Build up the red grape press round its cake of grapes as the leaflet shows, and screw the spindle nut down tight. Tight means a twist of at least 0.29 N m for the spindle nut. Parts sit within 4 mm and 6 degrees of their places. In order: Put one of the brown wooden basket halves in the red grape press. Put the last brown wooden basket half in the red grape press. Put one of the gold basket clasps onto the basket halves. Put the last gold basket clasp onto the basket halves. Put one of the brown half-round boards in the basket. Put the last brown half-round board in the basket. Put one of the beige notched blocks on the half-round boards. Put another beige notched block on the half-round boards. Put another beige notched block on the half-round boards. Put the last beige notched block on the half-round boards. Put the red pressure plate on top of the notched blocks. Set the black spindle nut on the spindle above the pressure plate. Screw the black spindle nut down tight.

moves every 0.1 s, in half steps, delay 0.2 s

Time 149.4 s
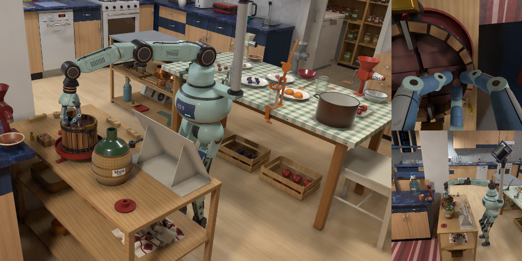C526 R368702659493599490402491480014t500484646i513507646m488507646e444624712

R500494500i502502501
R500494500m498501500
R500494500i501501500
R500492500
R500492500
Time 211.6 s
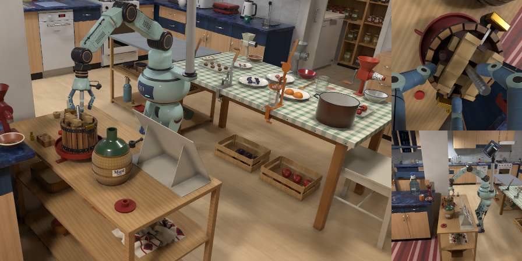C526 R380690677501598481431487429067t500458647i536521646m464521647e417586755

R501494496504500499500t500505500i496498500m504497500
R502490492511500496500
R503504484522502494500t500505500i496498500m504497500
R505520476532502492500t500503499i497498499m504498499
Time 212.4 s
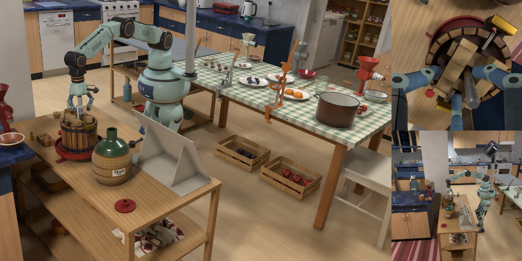C526 R381693673508600503430508429050t500467645i528516645m472516645e415604747

Rt500499500i502501501
hold
hold
hold
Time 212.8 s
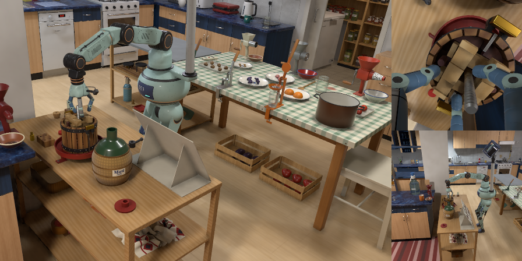C526 R381693673508599507430510430056t500464647i531518647m469518646e415612744

R500502500
R500506500
R500510502498498500500
R502512502
R502510502
R500512500
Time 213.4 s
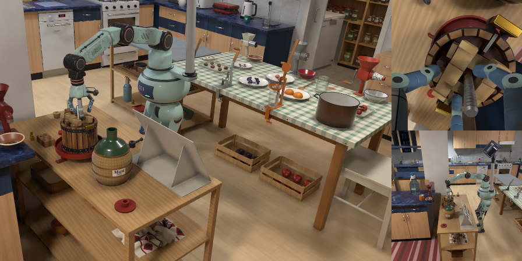C526 R381694673508600506430510429056t500464647i531518647m469518646e415611744

R500512500
R500512500
R500510500
R502508500
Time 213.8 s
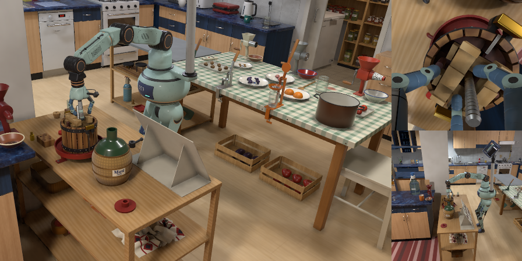C526 R382697673508600506430510429056t500464647i531518647m469518646e415612744

R504504503
R503502505
R503500505
R505500505
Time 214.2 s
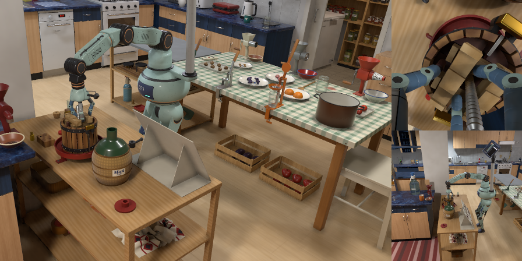C526 R382699674508600506430510429056t500464647i531518647m469518646e415612744

hold
hold
R502500500
R502500502
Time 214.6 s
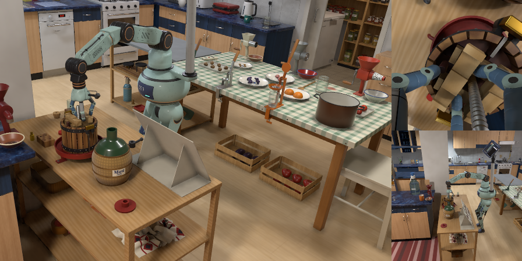C526 R383699674508600506430510429056t500464647i531518647m469518646e415610745

R502500502
Rt500495500i505503500m495502500
R498500498m494503500
Rt500495500i505503500m493503500
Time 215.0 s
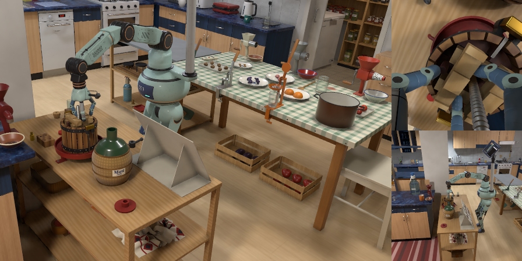C526 R383699675508600506430510429057t500464647i531518647m469519646e416609745

R499498496495498507500t500494500i506503500m493504500
R501498496487498514500m493503500
R502496500482500517500m496502500
R504496503482500517500i501501500m499500500
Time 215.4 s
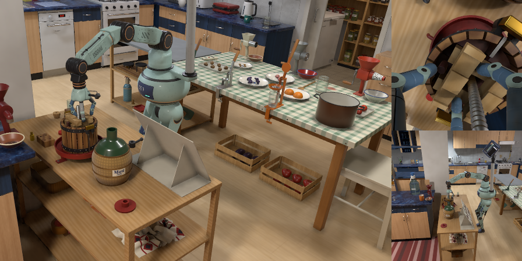C526 R383699674506600504430507428070t500457647i537521647m463521646e416608745

R504496503485500515500m501500500
R502496502487500512500
R502496500493500507500
hold
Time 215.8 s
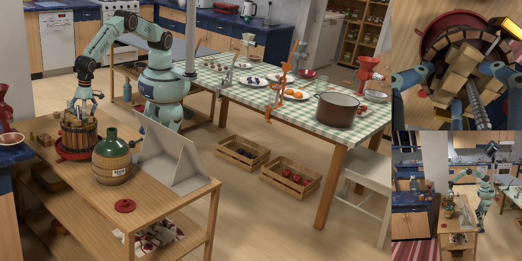C526 R383698674492599491431488429076t500454647i540523647m459523646e420593749

hold
hold
R500502500
R500506502
R498506502
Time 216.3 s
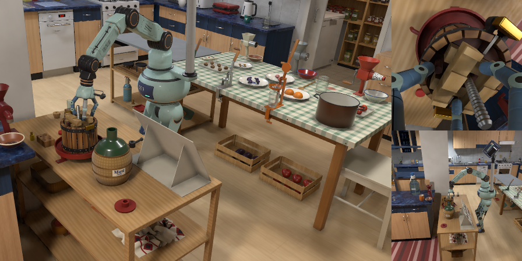C526 R383698674490599488431485429076t500454647i540523647m460523646e421592750

R498504502
R498502500
R498502498
R497500495
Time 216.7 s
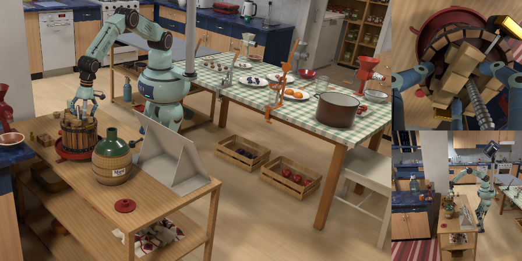C526 R383699674490599489431485429076t500454647i540523647m460523646e420593749

R495500495
hold
hold
hold
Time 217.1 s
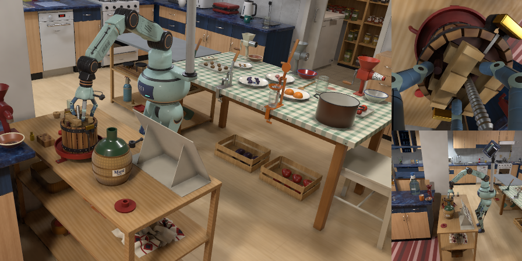C526 R382699674490599489431485429077t500453647i540523647m460523646e420594749

hold
R500492498
R498484498
R498474500
R500466500
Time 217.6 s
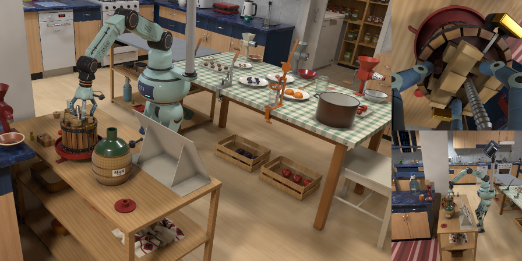C526 R382698673490599488431485429077t500454647i540523647m460523646e420593749

R500468500
R500480500
R500490500
R500496500
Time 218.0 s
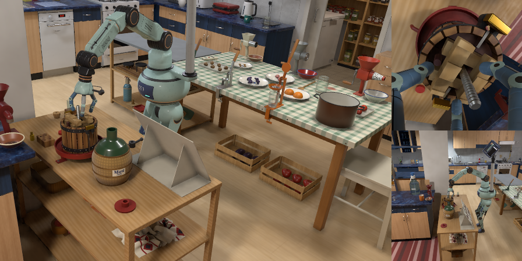C526 R382692673490599488431485429076t500454647i540523647m460523646e421590751

hold
hold
R500486500
R500468500
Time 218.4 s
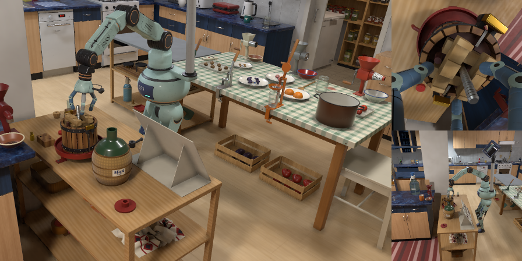C526 R382690673490599488431485429076t500454647i540523647m460523646e421590751

R500448500
R500440500
R500448500
R500464500
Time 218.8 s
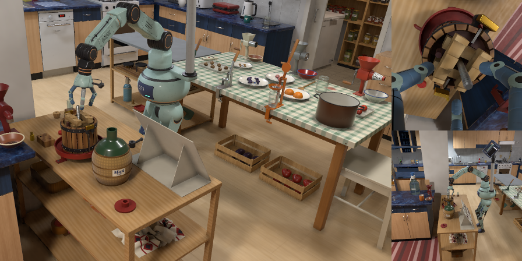C526 R382680673490599488431485429076t500454647i540523647m460523646e422585753

R500482500
hold
hold
hold
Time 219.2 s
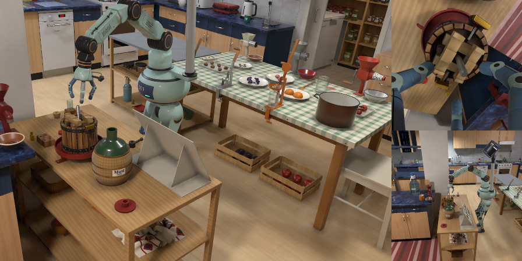C526 R382675673490599488431485429076t500454647i540523647m460523646e422583754

B500501500
B500504500
B500506500
B500509500
B500511500
B500514500
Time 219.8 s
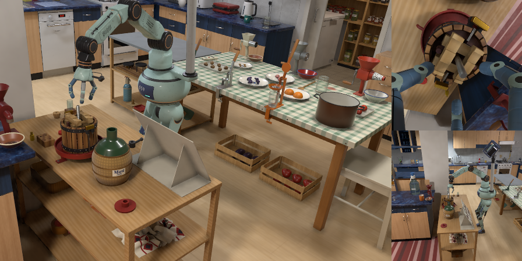C526 R383675672490599488431485429076t500454647i540523647m460523646e423583753

R500500498 B500516500
B500518500
B500520500
B500523499
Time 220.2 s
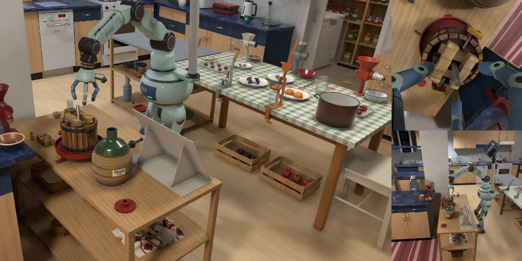C526 R387675668490599488431485429076t500454647i540523647m460523646e428584749

B500525499
B500526500
B501528500
B501530500
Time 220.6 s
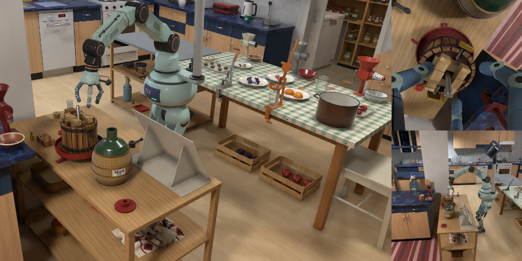C526 R394675661490599488431485429076t500454647i540523647m460523646e435584742

B500532500
B500533500
B500534499
B500536499
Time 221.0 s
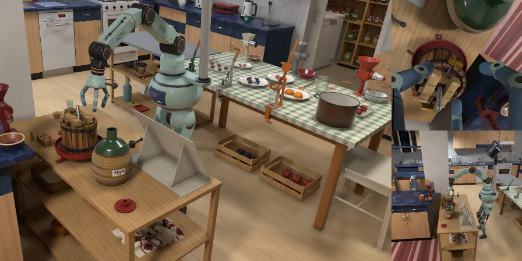C526 R403676652490599488431485429076t500454647i540523647m460523646e444584733

B500537500
B500537500
B500538500
B500539500
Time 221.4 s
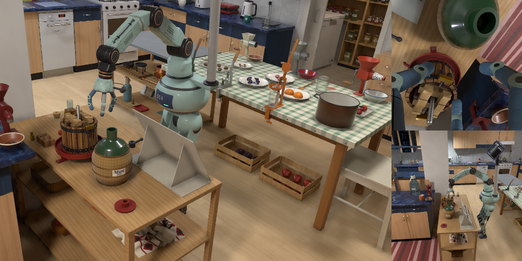C526 R414675641490599488431485429076t500454647i540523647m460523646e455584722

B501539500
B501539499
B500539499
B500540500
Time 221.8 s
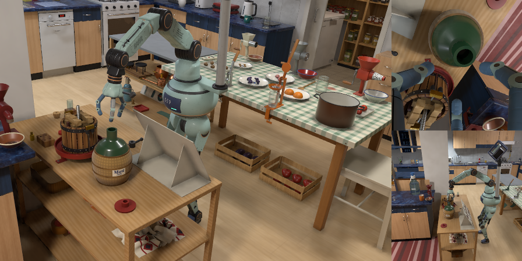C526 R427675629490599488431485429076t500454647i540523647m460523646e467584710

B500539500
B500538500
B500538499
B500538499
